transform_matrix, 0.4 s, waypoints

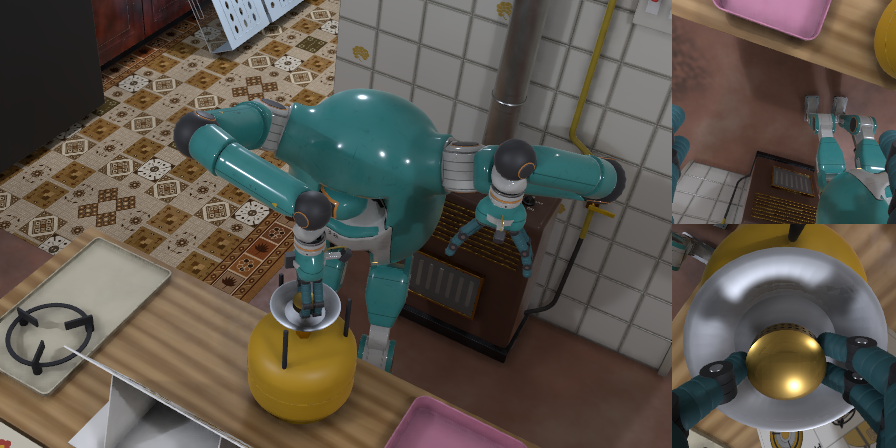R 486 -13 282, 1 0 -100, 87 49 1, 43, tips 0 -30 145, 12 30 147, -12 30 147. L 394 319 418, 0 0 -100, 0 -100 0, 126, tips 0 75 145, 12 -74 147, -12 -74 147. Base. Camera 1617 259 1524, -73 -15 -66, -25 96 7
right matrix: -0.488 0.873 0.007 0.486 0.873 0.488 -0.002 -0.013 -0.005 0.005 -1.000 0.282; gripper: 0.043; thumb: 0.000 -0.030 0.145; index: 0.012 0.030 0.147; middle: -0.012 0.030 0.147
left matrix: 1.000 0.001 0.005 0.394 0.001 -1.000 -0.001 0.319 0.005 0.001 -1.000 0.418; gripper: 0.126; thumb: 0.000 0.075 0.145; index: 0.012 -0.074 0.147; middle: -0.012 -0.074 0.147
base: 0.000 0.000 0.000

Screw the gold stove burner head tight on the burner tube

right matrix: 0.364 0.932 0.006 0.488 0.932 -0.364 0.003 -0.011 0.005 0.004 -1.000 0.283; gripper: 0.028; thumb: 0.000 -0.004 0.136; index: 0.012 0.008 0.140; middle: -0.012 0.008 0.140
left matrix: 1.000 0.001 0.004 0.394 0.001 -1.000 -0.001 0.319 0.004 0.001 -1.000 0.417
